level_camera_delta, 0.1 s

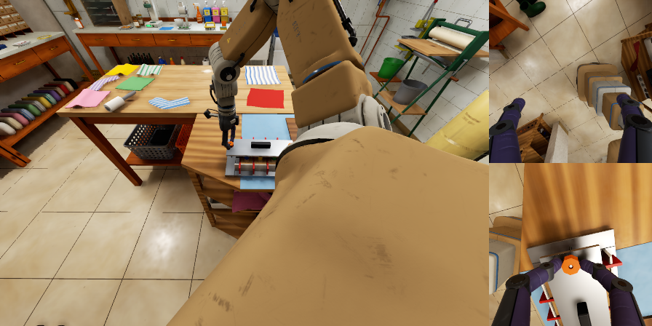R -58 461 490, 0 100 0, 29 0 96, 24, tips 0 -20 147, 0 20 147. L -440 226 -211, 0 100 0, 50 0 87, 126, tips 0 75 146, 0 -74 147. Base. Head -60 50. Camera 565, 0 77 64, 100 0 0

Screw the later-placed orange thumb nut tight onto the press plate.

R500500500500549500483t500512495i500483493 L500500500
